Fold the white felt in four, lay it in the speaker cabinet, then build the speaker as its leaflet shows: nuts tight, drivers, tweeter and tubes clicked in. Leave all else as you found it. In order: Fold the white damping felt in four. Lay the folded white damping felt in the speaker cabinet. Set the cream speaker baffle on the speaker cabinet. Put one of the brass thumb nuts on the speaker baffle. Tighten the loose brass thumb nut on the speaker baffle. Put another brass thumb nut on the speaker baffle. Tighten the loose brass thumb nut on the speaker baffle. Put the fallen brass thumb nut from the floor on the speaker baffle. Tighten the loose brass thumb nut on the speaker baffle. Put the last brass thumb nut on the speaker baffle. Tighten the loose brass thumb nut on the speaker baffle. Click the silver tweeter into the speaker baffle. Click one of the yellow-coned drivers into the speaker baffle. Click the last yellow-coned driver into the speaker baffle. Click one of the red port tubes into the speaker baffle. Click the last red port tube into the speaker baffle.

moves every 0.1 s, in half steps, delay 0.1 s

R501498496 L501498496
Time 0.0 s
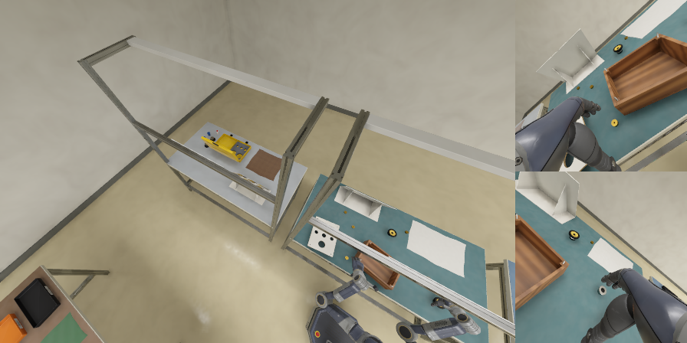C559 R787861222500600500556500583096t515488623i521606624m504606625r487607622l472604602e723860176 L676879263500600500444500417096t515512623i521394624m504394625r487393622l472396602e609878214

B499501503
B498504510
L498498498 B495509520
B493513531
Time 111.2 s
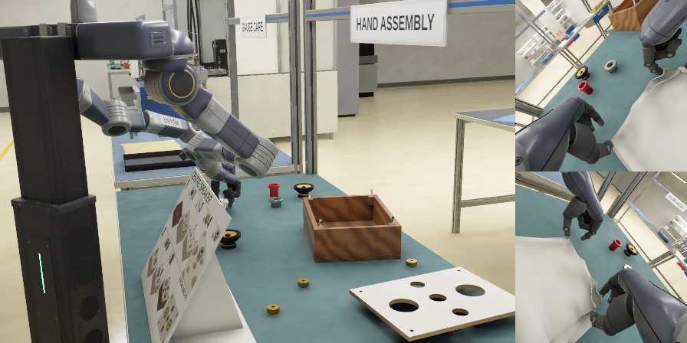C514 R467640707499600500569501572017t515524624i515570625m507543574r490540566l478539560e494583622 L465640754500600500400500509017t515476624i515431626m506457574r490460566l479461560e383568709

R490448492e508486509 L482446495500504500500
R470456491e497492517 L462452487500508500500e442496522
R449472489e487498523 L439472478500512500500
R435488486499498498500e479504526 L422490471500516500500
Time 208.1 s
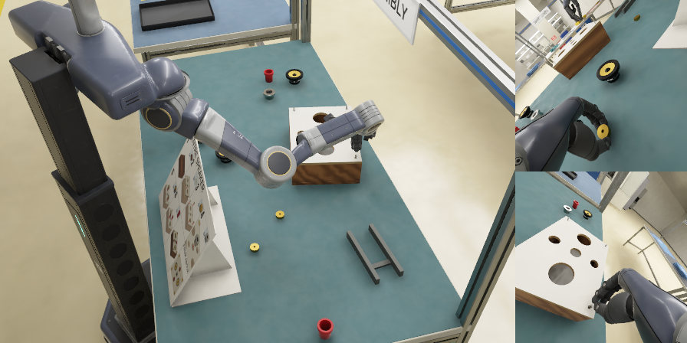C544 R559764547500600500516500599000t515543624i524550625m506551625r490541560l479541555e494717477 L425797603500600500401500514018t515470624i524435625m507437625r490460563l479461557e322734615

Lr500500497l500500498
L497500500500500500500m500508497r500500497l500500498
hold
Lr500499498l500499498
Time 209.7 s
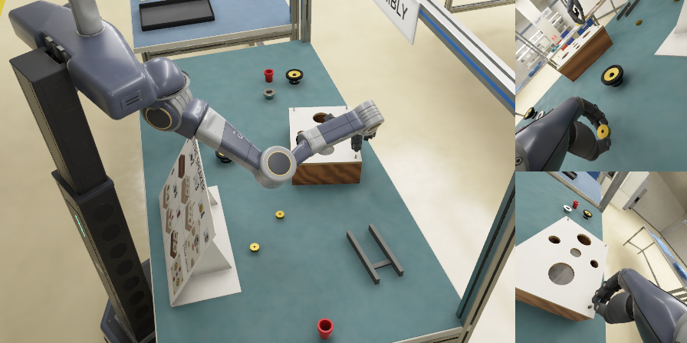C544 R558764547500600500516500599000t515543624i524550625m506551625r490541560l479541555e494717477 L425791603499600500401499513018t515470624i524436625m506437625r490458556l478458551e322733615

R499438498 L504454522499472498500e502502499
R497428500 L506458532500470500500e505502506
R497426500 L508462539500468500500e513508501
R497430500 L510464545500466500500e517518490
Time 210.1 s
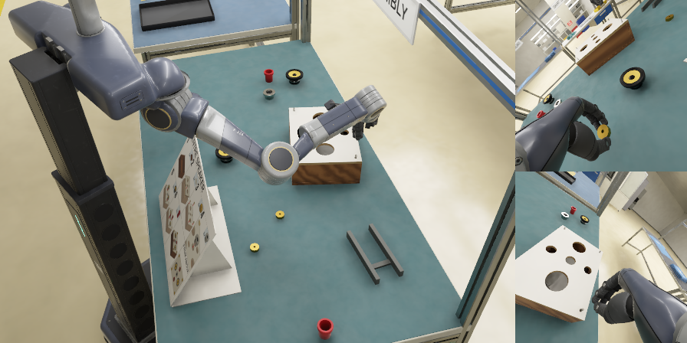C544 R559750547500600500516500599000t515543624i524550625m506551625r490541560l479541555e496712476 L426782609500600500400500491018t515470624i524436625m506437625r490458556l478458551e322734615

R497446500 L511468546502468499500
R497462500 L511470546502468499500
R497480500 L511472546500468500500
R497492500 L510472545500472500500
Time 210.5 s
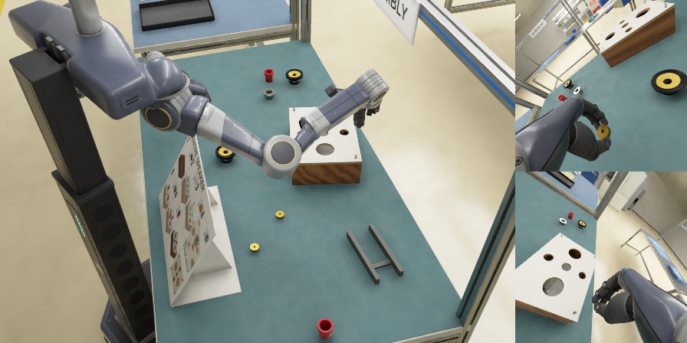C544 R559740547500600500516500599000t515543624i524550625m506551625r490541560l479541555e498707475 L429775619500600500406500467018t515470624i524436625m506437625r490458556l478458551e326738613

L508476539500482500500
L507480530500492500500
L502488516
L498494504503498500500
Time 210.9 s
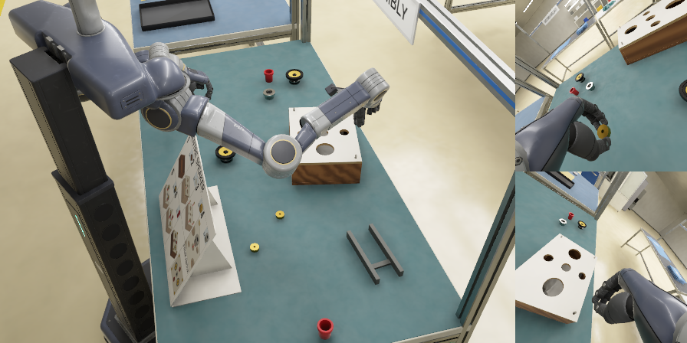C544 R559740547500600500516500599000t515543624i524550625m506551625r490541560l479541555e498706475 L431770627500600499410500456018t515470624i524436625m506437625r490458556l478458551e332741613

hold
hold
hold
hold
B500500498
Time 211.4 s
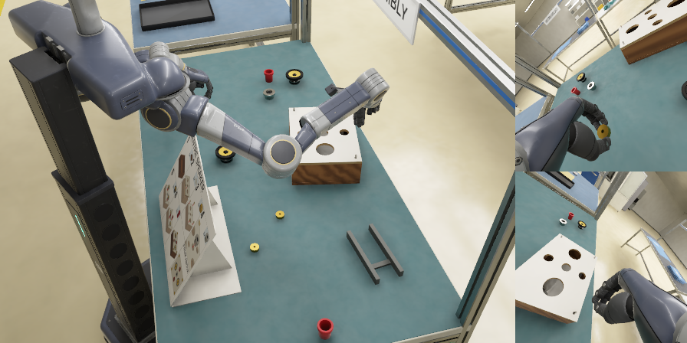C544 R559740547500600500516500599000t515543624i524550625m506551625r490541560l479541555e498706475 L431770627500600500411500455018t515470624i524436625m506437625r490458556l478458551e332741613

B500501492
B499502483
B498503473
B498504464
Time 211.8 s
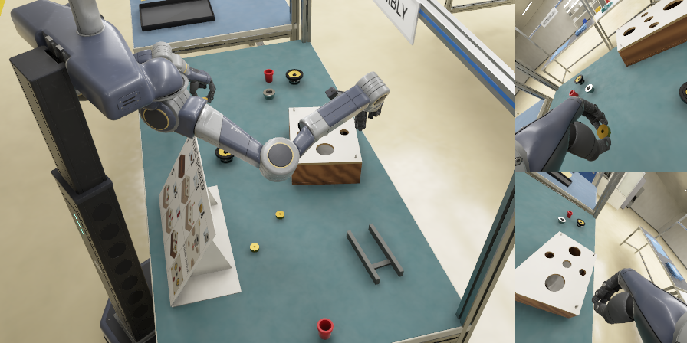C544 R559740541500600500520500598000t515543624i524551625m506551625r490541560l479541555e496706472 L434770626500600500409500459018t515470624i524436625m506437625r490458556l478458551e334741615

B498504456
B497505448
B497506442
B497507436
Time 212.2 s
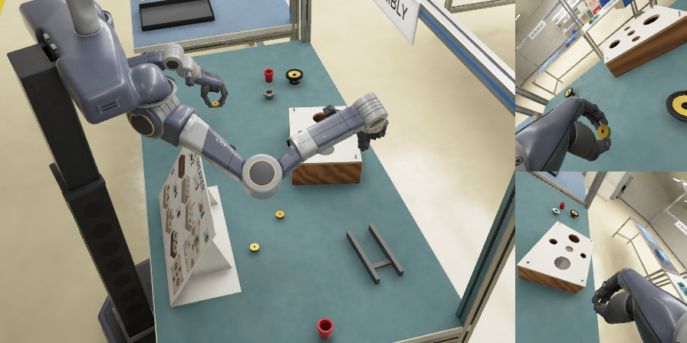C544 R557740516500600500533500594000t515543624i524551625m506551625r490541560l479541555e487706458 L446770618500600500404500472018t515470624i524436625m506437625r490458556l478458551e344741621

B496507430
B496508425
B496508422
B496509421
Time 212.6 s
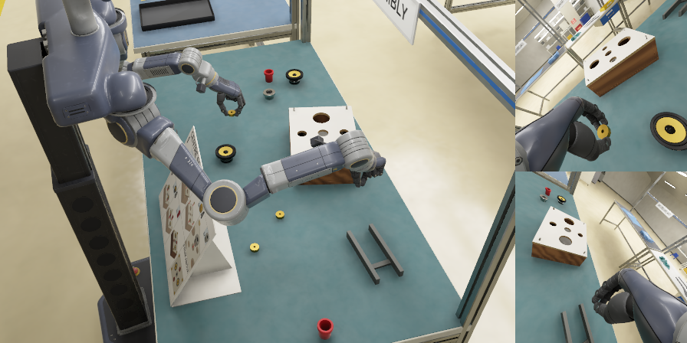C544 R547740480500600500553500585000t515543624i524550625m506551625r490541560l479541555e467706440 L461770603500600501400500493018t515470624i524436625m506437625r490458556l478458551e362741628

L498500501 B496509420
B496509419
B496508420
Li498509497m500507498r500499499 B496508422
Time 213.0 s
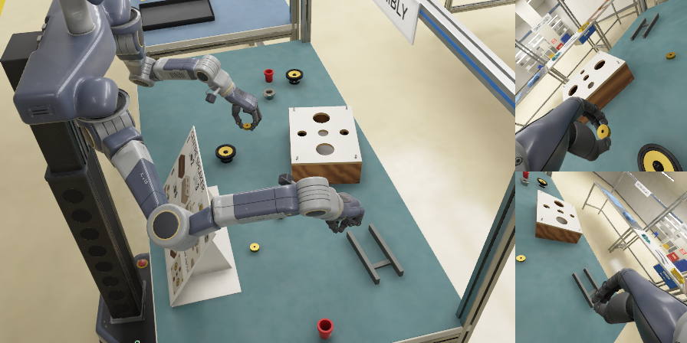C544 R528740443500600500572500569000t515543624i524550625m506551625r490541560l479541555e440706423 L474770584500600500402500518018t515470624i524436625m506437625r490458556l478458551e384741632

B496508425
B496507430
B497506435
B497506441
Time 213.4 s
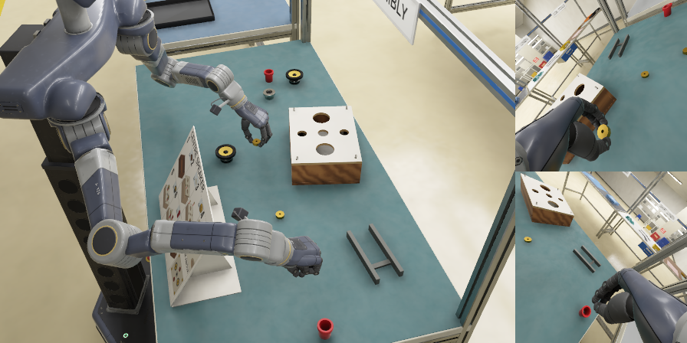C544 R502740414500600500586500552000t515543624i524550625m506551625r490541560l479541555e412706414 L481770563500600501408500539018t515470624i524436625m506437626r490457556l478458551e404741630

B497506448
B498505456
B498504463
B498503472
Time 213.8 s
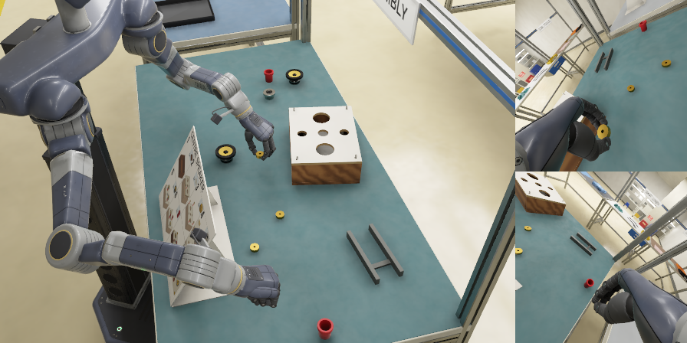C544 R482740398500600500592500538000t515543624i524550625m506551625r490541560l479541555e391706412 L484770549500600501415500553018t515470624i524436625m506437626r490457556l478458551e419741626

B499502481
B500501491
hold
hold
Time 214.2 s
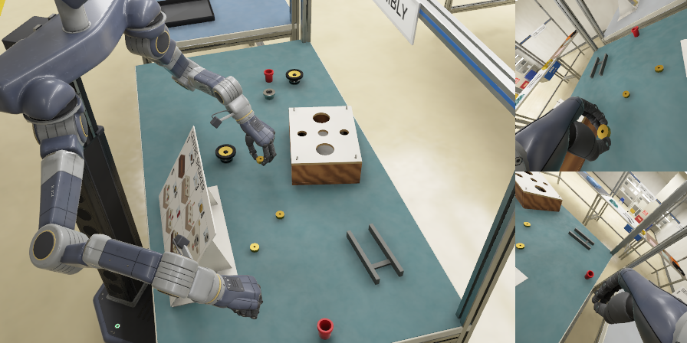C544 R475740394500600500594500534000t515543624i524550625m506551625r490541560l479541555e383706412 L484770544500600501418500557018t515470624i524436625m506437626r490457556l478458551e424741624

hold
hold
L498496501500498500500
L500484503500486500500
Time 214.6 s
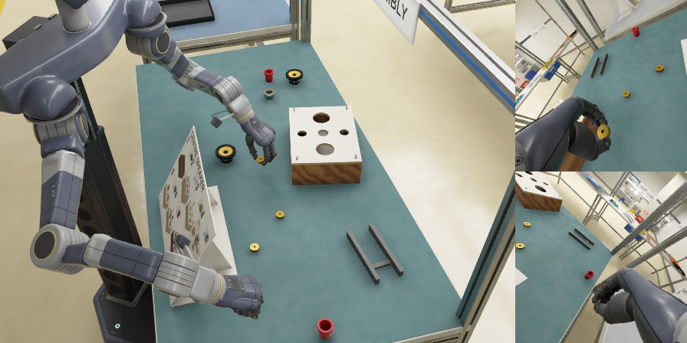C544 R475740394500600500594500534000t515543624i524550625m506551625r490541560l479541555e383706412 L484770544500600500417500557018t515470624i524436625m506437626r490457556l478458551e424741624

L501468502500472500500
L504460502500466500500
L507460502500464500500
L512460503500462500500
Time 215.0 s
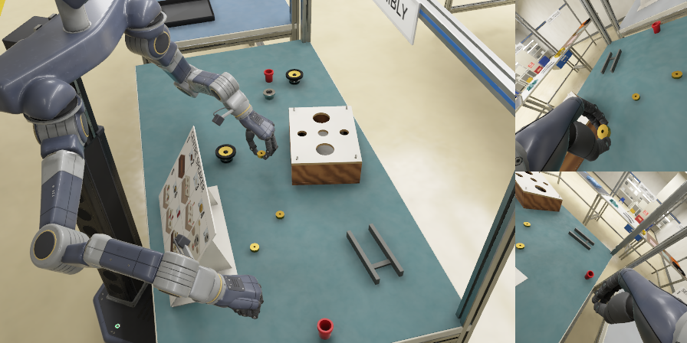C544 R475740394500600500594500534000t515543624i524550625m506551625r490541560l479541555e383706412 L485763544500600500408500538018t515470624i524436625m506437626r490457555l478458551e426744618

L515462504500462500500
L518464504500462500500
L521464505500462500500
L524466505500464500500
